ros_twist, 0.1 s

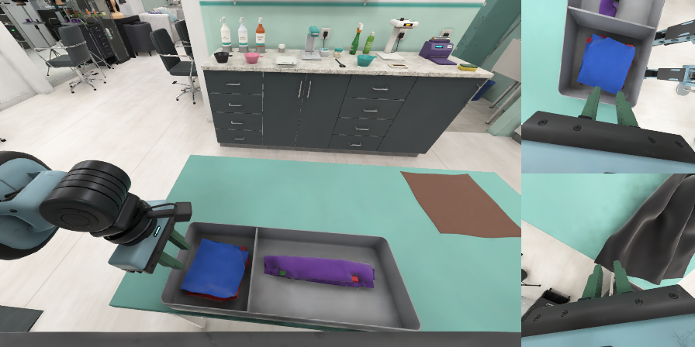R 181 -718 861, 1 0 -100, 66 -75 1, 21. L 326 167 953, 0 -25 -97, -99 11 -3, 28. Base. Head 0 46. Camera 179 0 1347, 70 0 -72, 0 -100 0

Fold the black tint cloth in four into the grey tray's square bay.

right_twist: {linear: {x: 0.000, y: 0.006, z: -0.055}, angular: {x: 0.00, y: 0.00, z: 0.12}}
right_gripper: {position: 0.021}
left_twist: {linear: {x: 0.000, y: 0.000, z: 0.000}, angular: {x: 0.00, y: 0.00, z: 0.00}}
left_gripper: {position: 0.028}
cmd_vel: {linear: {x: 0.000, y: 0.000}, angular: {z: 0.00}}
head: {pan: 0.00, tilt: 0.00}
